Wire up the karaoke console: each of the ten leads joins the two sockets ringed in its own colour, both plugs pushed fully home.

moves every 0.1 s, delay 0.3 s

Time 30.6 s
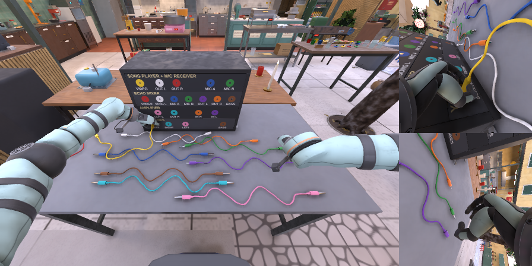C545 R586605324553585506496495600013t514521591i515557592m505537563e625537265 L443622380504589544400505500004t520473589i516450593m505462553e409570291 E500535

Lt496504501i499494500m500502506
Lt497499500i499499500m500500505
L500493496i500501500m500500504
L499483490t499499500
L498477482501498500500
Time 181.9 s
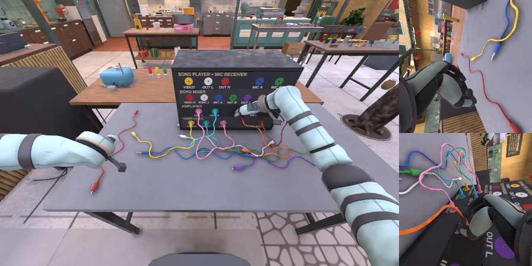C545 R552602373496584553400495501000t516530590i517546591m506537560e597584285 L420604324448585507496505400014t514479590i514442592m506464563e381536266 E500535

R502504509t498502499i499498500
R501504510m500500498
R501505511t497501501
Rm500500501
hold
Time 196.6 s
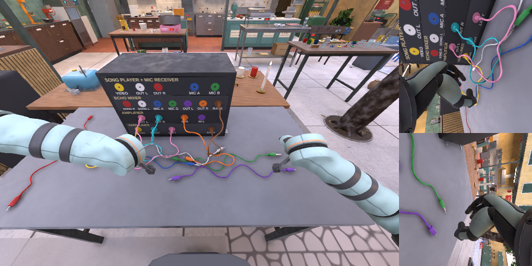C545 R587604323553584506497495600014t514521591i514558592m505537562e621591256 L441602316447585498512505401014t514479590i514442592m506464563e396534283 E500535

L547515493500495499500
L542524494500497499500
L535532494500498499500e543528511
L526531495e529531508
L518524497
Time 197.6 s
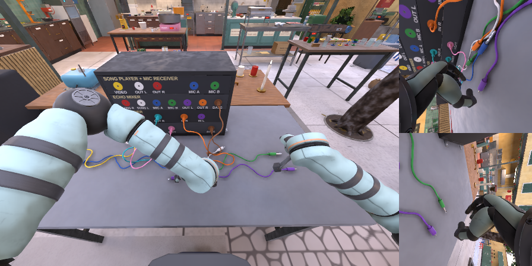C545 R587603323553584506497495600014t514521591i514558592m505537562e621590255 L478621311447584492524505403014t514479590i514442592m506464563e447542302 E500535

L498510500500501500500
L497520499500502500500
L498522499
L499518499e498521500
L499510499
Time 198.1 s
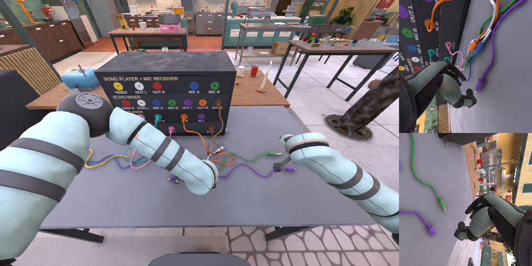C545 R587603323553584506497495600014t514521591i514558592m505537562e621590255 L478625311447585492523505403014t514479590i514442592m506464563e447544302 E500535

hold
hold
L499499499t500498500i500503500
Lt500495500i500505500
hold
Li500505500
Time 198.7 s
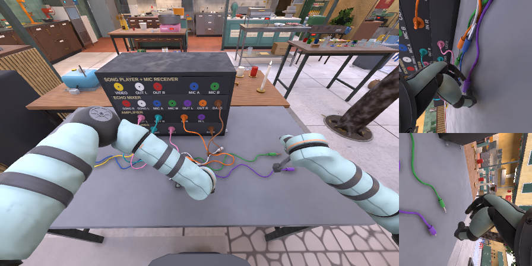C545 R587604323553584506497495600014t514521591i514558592m505537562e621591255 L478632311447585493522505403014t514479590i514442592m506464563e447552303 E500535

Li500505500
Lt500499500i500505500
Lt500498500i501505500
Lt500502500i500501500
Lt501498499i501503498m500500499
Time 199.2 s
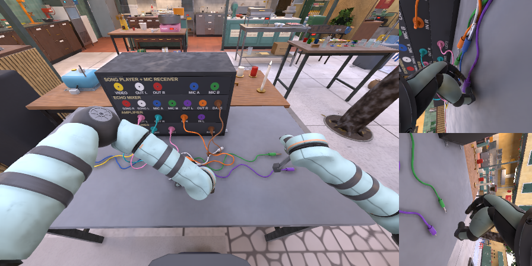C545 R587604323553584506497495600014t514521591i514558592m505537562e621591255 L478632311447585493522505403006t514474590i515448592m506464563e446553303 E500535

Lt501495497i501505496m500500497
Lt501493497i501507496
Li501506497m500500497
Lt500493497i501507497m500500497
hold
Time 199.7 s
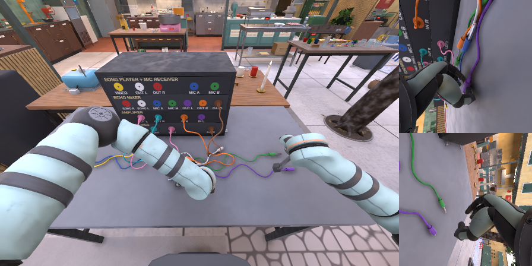C545 R587604323553584506497495600014t514521591i514558592m505537562e621591255 L478632311447585493522505403004t515474590i515451591m506463562e446553303 E500535

Lt501492497i502508496m500500497
L499496499t501491496i502510495
L499484499t502485492i503515491m500500497
L500470499500501500500t502481490i503518488
L501460500500503500500t503480489i504519487m500500498
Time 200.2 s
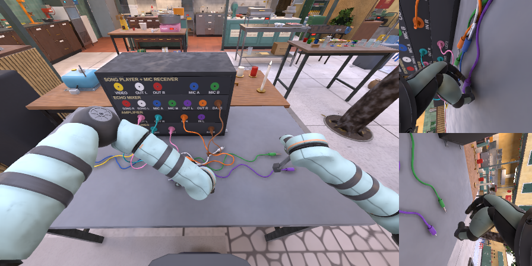C545 R587604323553584506497495600014t514521591i514558592m505537562e621591255 L478632311447585493522505403003t515473590i515451592m506463557e446553303 E500535

L502456501500506500500m500499498e489471497
L503458503500512500500t503480488
L504462506500516500500
L505464507500518500500
L506465506500518500500e478495496
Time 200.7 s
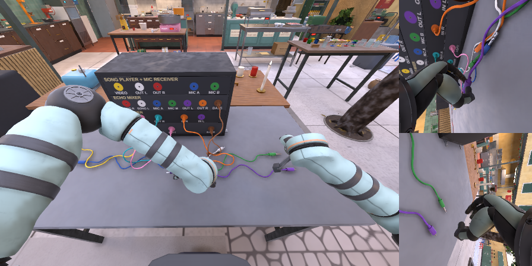C545 R587604323553584506497495600014t514521591i514558592m505537562e621591255 L479616312447585495517505402003t515473591i515452592m506463554e444539302 E500535

L506468507501518501500e477501497
L506472508501518500500
L507479508500519500500
L507484510500519500500
L508490512500518500500
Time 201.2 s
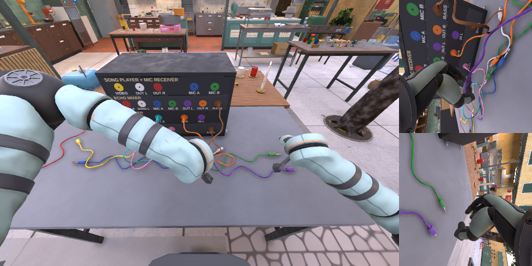C545 R587604323553584506497495600014t514521591i514558592m505537562e621591255 L482597317449585513483505402004t515473591i515452592m506462553e432533300 E500535

L509495513500518500500
L509499513501519500500
L509501513501519500500
L510501514500519500500
L510501514500519499500
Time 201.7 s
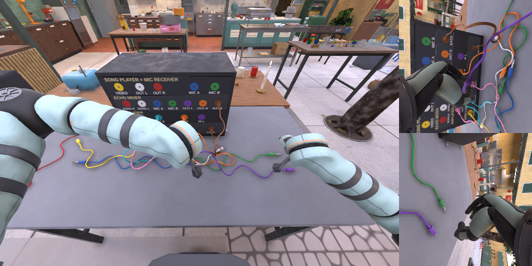C545 R587604323553584506497495600014t514521591i514558592m505537562e621591255 L488590324456585530450505413004t515473591i515452592m506462553e422542299 E500535

L510502514501519499500
L510502514501519500500
L509502514500519500500
L509502514500519499500
L510501514500519499500
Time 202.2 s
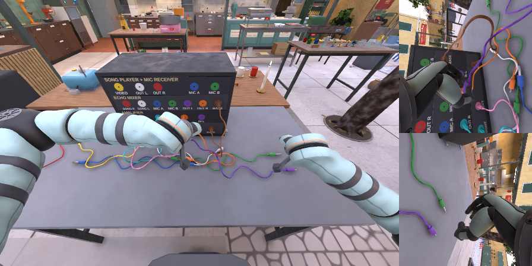C545 R587604323553584506497495600014t514521591i514558592m505537562e621591255 L494591332470585544423505436004t515473591i515452592m506462553e415551297 E500535

L510501514500519500500
L510501515500519500500
L510502515500518500500
L509503515500518500500
L508504518500517499500
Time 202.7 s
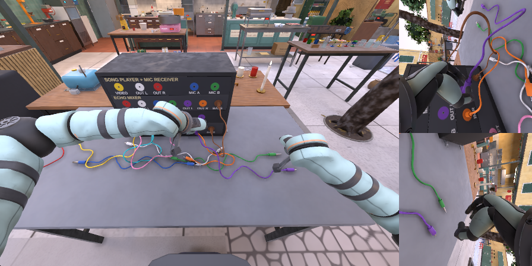C545 R587604323553584506497495600014t514521591i514558592m505537562e621591255 L500593341487585551406505467004t515473591i515452592m506462553e412554296 E500535

L505508522501512499500
L503513525501507500500
L501514524
L499512520
L498507511
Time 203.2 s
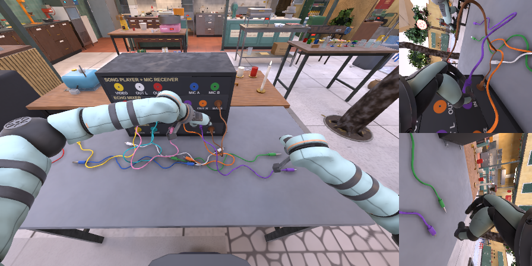C545 R587604323553584506497495600014t514521591i514558592m505537562e621591255 L506596352503585553400506497004t515473591i515452592m506462553e416556297 E500535

L499501502
hold
hold
hold
hold
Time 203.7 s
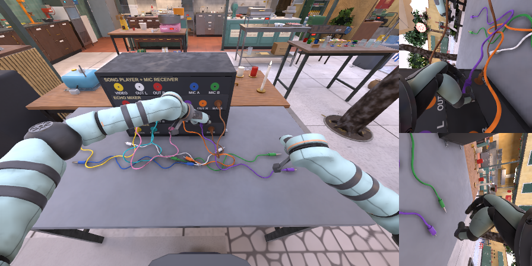C545 R587604323553584506497495600014t514521591i514558592m505537562e621591255 L506602361504585553400505500004t515473591i515452592m506462553e421560298 E500535

hold
L500498500
L500498502
L500498504
L501498504
L501498503
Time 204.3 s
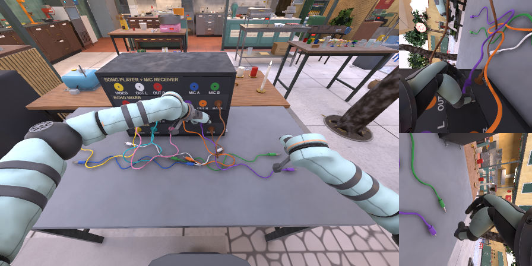C545 R587604323553584506497495600014t514521591i514558592m505537562e621591255 L506602361504585553400505500004t515473591i515452592m506462553e421560298 E500535

L501498503
L500498503
L499498503
L499498503
L498498502
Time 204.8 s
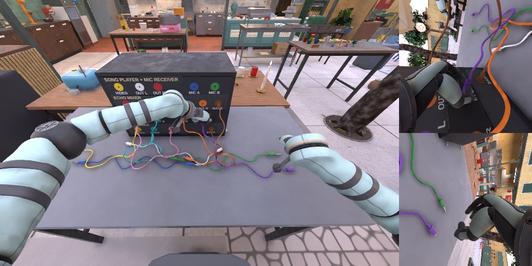C545 R587604323553584506497495600014t514521591i514558592m505537562e621591255 L507602364504585553400505500004t515473591i515452592m506462553e423560299 E500535

hold
L499498500
hold
hold
L498498500
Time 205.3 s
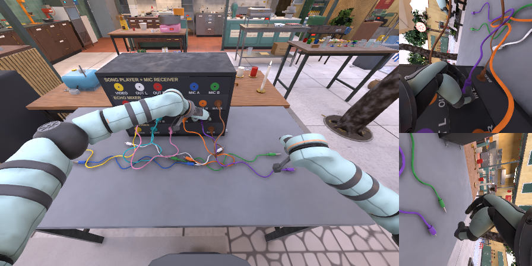C545 R587604323553584506497495600014t514521591i514558592m505537562e621591255 L507602365504585553400505500004t515473591i515452592m506462553e424561299 E500535

L498498501t502477484i505522482
L498498502t502476484
L498498503i505522481
L498498504
L498499505i505523481
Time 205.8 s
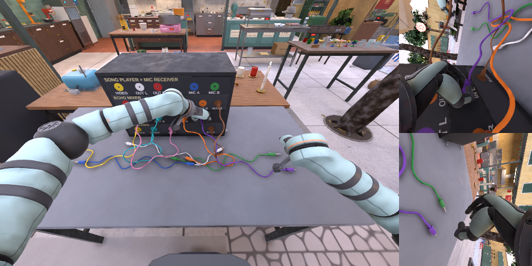C545 R587604323553584506497495600014t514521591i514558592m505537562e621591255 L507601366504585553400505500003t516473591i515452592m506462553e424561300 E500535

L498498505
L497498505
L497498507
L497498507
L497497507
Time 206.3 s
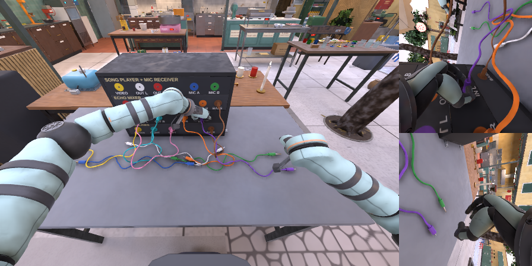C545 R587604323553584506497494600014t514521591i514558592m505537562e621591256 L507601368504585553400505500003t516473591i516452592m506462553e425561300 E500535

L497497507
L496497508
L496497509
hold
hold
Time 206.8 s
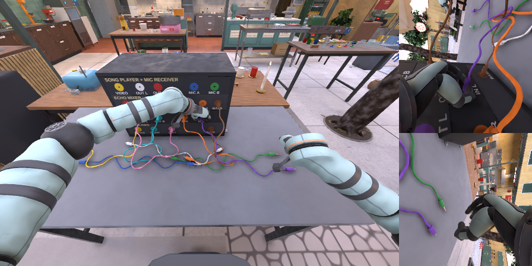C545 R587604323553584506497494600014t514521591i514558592m505537562e621591256 L506602370504585553400505500003t517472590i516452592m506462553e426562301 E500535

hold
hold
L497497503t500487494i502513492
L497497499t499500500i500501500
L498497498t500501500i500499500
L498498499t500502500i500499500
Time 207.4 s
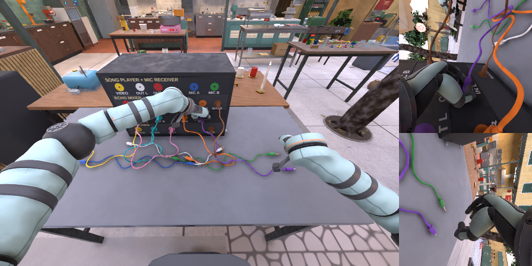C545 R587604324553584506497494600014t514521591i514558592m505537562e621591257 L506602370504585553400505500003t518472590i516452593m506462553e427562301 E500535

Lt500502500i500498500
Lt500503500i500498500
Lt498508501i499491499m500501503
Lt497505501i498491498m500501506
Lt497503500i499495498m500502506
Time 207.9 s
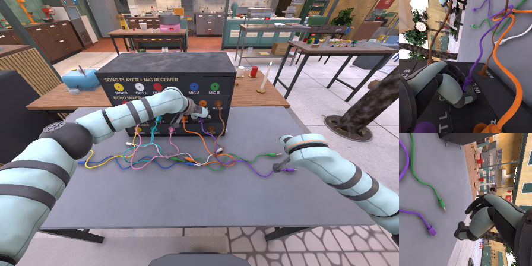C545 R587604323553584506497495600014t514521591i514558592m505537562e621591255 L506601369504585553400505500006t518474590i516449593m506462553e426561300 E500535

L499495496t498500500m500500505
L499486491i500501500m500500504
L499478483500499500500
L499478472500494500500
L498483464500489500500
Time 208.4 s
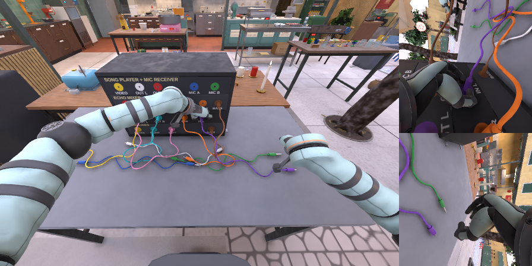C545 R587604323553584506497495600014t514521591i514558592m505537562e621591255 L506600368504585553400505500014t515480591i514441591m506464560e426561300 E500535

L497488459500486500500m500500501
L493492459500483499500
L485494465500482499500
L476496472499482500500
L469498479499482501500
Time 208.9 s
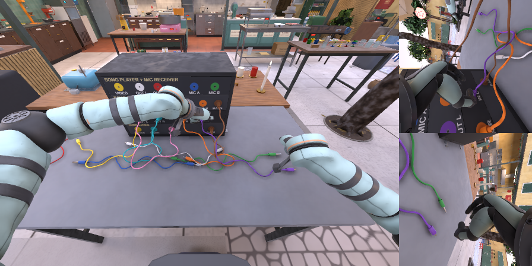C545 R587604323553584506497495600014t514521591i514558592m505537562e621591255 L505592351495584553402505482014t515480591i514442591m506464562e417552298 E500535

L464500482499482501500
L462500483499482500500
L462500483499482500500
L462500484500482501500e483491488
L462500484500482501500
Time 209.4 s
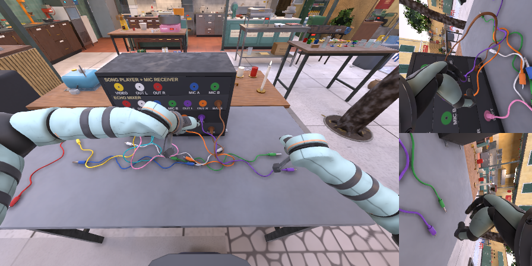C545 R587604323553584506497495600014t514521591i514558592m505537562e621591255 L489591338478585548414506450014t515479591i514442591m506464562e407549293 E500535

L462501485499482501500
L460503487499481501500
L458505489499481501500
L457507491499482501500
L456509493500482501500
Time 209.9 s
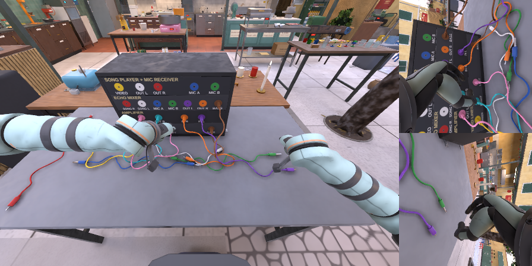C545 R587604323553584506497495600014t514521591i514558592m505537562e621591255 L468591330463585538435506424014t515479591i514442591m506464562e396546285 E500535

L455510494500481501500
L454511495499482501500
L454512496499482500500
L453513497500482500500
L456512497500483501500
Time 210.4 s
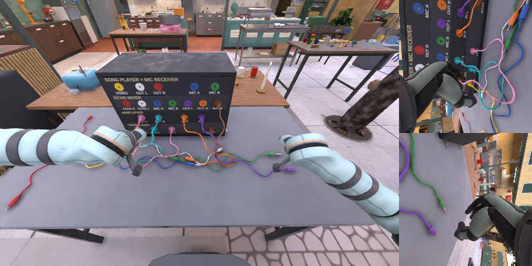C545 R587604323553584506497495600014t514521591i514558592m505537562e621591255 L444597326452585523465506407014t515479591i514442591m506464562e386545275 E500535

L464509497500486501500e493497488
L474506497500490500500
L487502498500494500500
L497499499
hold
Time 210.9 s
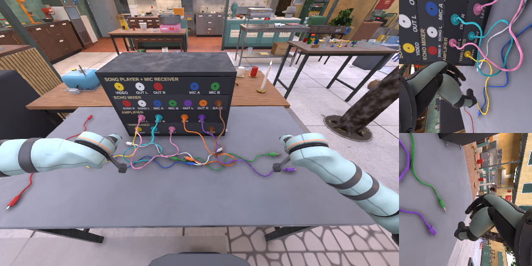C545 R587603323553584506497495600014t514521591i514558592m505537562e622590255 L421603324448585508494505400014t515479591i514442591m506464562e379544265 E500535

hold
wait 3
L501499500
hold
hold
L515499498500503500500t500499500i500501500
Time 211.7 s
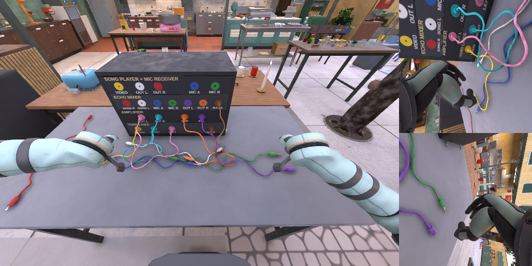C545 R587603323553584506497495600014t514521591i514558592m505537562e621590256 L419603324447585506497505400014t515479591i514442591m506464562e378543263 E500535

L531500496500506500500t500495500i500505500
L542501496500508500500
L549502496500508500500i501505500
L552502495500509500500i501505500
L552501495500510500500i501505500
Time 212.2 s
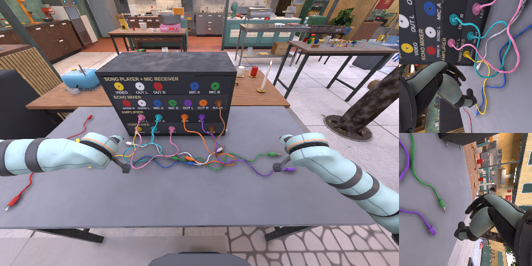C545 R587603323553584506497495600014t514521591i514558592m505537562e622590256 L426604323448585508493505400012t515478591i514443591m506464562e381545268 E500535

L551501495500509500500t500498499i500505500e535508532
L551502495500509500500t500497500e538508530
L551502495500509499500t500497500i500502500e540508527
L551503496500509499500t500497500
L549508502500508499500t500496500
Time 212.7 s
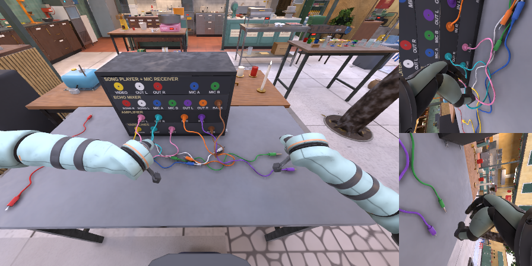C545 R587604323553584506497495600014t514521591i514558592m505537562e621591255 L454606322449584517476505403004t515474591i515451592m506464562e397552286 E500535

L545514510500507499500t500499499i500503499
L536521520500505500500t501493496i502508496m500500498
L527526526t500500499i500501500m499500500
L519525525501501499500t501494498i501504498m500500499
L512519520t499501502i499496502m500500501
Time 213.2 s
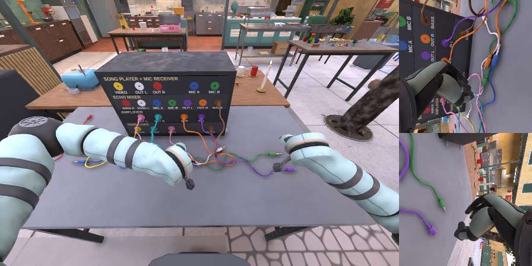C545 R587603323553584506497495600014t514521591i514558592m505537562e621590255 L481610323453585524461505408000t515470591i515453591m506464562e420557298 E500535

L505510511
hold
L498499500
hold
L497500500
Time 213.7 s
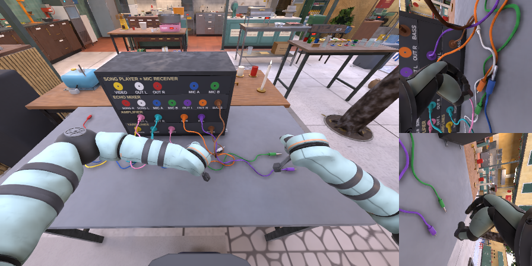C545 R587603323553584506497495600014t514521591i514558592m505537562e621590255 L492621334453585525459505409000t515467590i516455591m505464562e430566300 E500535

L490504503
L482508505t500503500i499497500
L479509506t500508500i499491500
L481508506t500509500i499491500
L489505503
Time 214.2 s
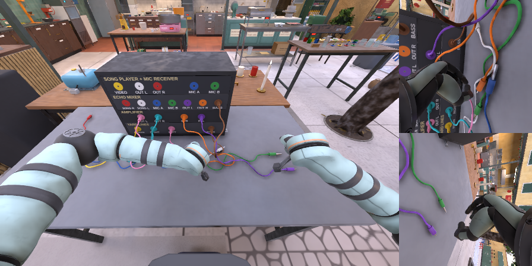C545 R587603323553584506497495600014t514521591i514558592m505537562e621590255 L490623335453585526459505409000t514468590i516453592m505464562e428567299 E500535

hold
hold
hold
hold
L499500499e502497501
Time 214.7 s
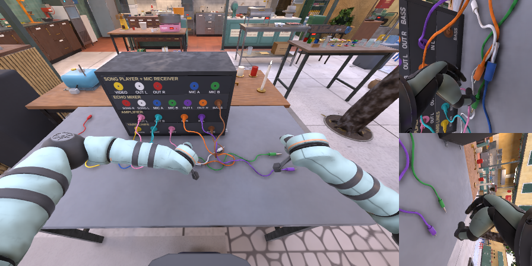C545 R587603323553584506497495600014t514521591i514558592m505537562e621590255 L483627338454585526459505409010t514477590i515444592m505464562e422568297 E500535

L500506498
L502512498
L506509496
L511502494
L513499493
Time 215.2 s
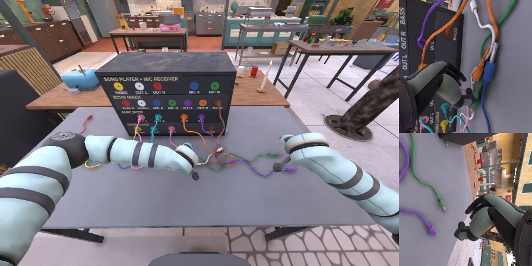C545 R587603323553584506497495600014t514521591i514558592m505537562e621590255 L483628338454585526459505409011t514477590i515444592m505464562e423568298 E500535

L512498493
L511499494
L509500495
hold
L501499498
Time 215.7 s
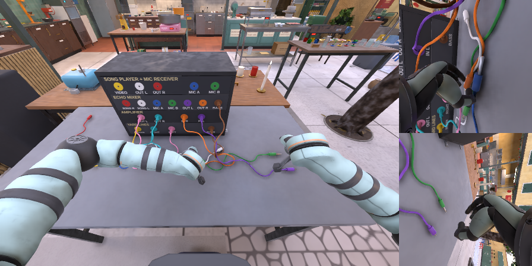C545 R587603323553584506497495600014t514521591i514558592m505537562e621590255 L489631335453585526459505409011t514477590i515444592m505464562e428572298 E500535

Lt502498500i500503500
Lt501495500i500505500
hold
Lt501497500i500505500
Li501505500
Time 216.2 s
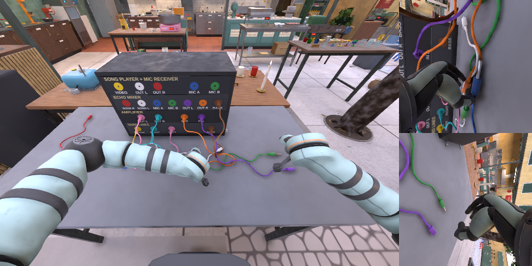C545 R587603323553584506497495600014t514521591i514558592m505537562e621590255 L491631334453585526459505409010t513477590i515444592m505464562e430573298 E500535

Lt501503500i501505500
L499499499t501500499i500503498
Lt502495498i501505497m500500498
Lt502491497i501507496m500500497
hold
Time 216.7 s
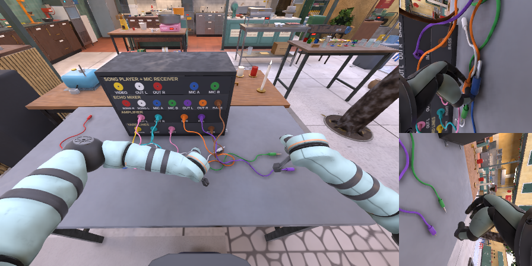C545 R587603323553584506497495600014t514521591i514558592m505537562e621590255 L491631334453585526459505409004t513474591i515450592m505464562e430573298 E500535

Lt501494498i501505497m500500497
Lt501496499i501504498m500500497
hold
Lm500500497
hold
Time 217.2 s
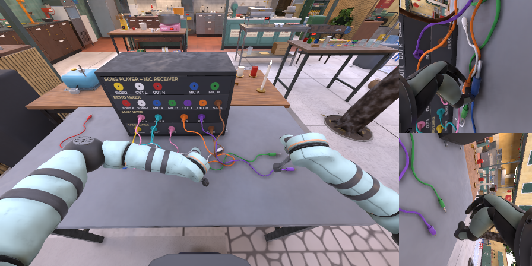C545 R587603323553584506497495600014t514521591i514558592m505537562e621590255 L491631334453585526459505409004t514474590i515451592m506464559e430573298 E500535

L499497498t502495498i501505498m500499498
L499487491t502492497i501508496
L500474484t502490496i502509495m500499499e498488502
L500463479t501489495i502510494m500499498e498481504
L500455477500501500500t501487494i502512493e497476504
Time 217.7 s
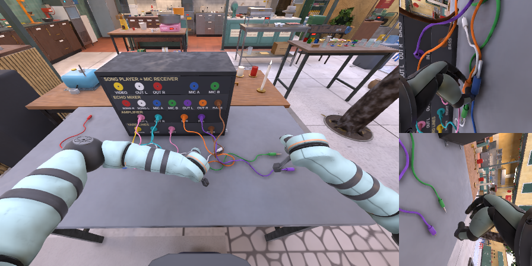C545 R587603323553584506497495600014t514521591i514558592m505537562e621590255 L491630333454585526459505409004t514474590i516451592m506463555e430573298 E500535

L501451479500505500500t502486492i501514491
L502449482500510500500t503484492i501515490
L503450486500515501500t503482490i502517488
L505453491500517501500t503481488i504519486
L506459497500518500500
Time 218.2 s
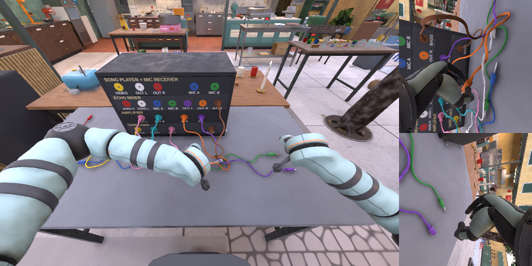C545 R587604323553584506497495600014t514521591i514558592m505537562e621591255 L492609323456585529454506412004t514473590i516451592m506462553e428562300 E500535

L506466502500519500500
L506475509500519500500t502482489
L507483516500518500500
L508490520500518500500
L508493523500519500500
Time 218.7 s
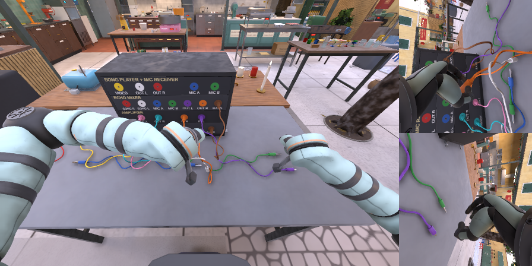C545 R587604323553584506497495600014t514521591i514558592m505537562e621591255 L496587322467585542427505432002t515472590i515452592m506462553e420551299 E500535

L508493524500519500500
L508493524501519499500
L508494523501519499500
L508494523500519500500
L508494524500519500500
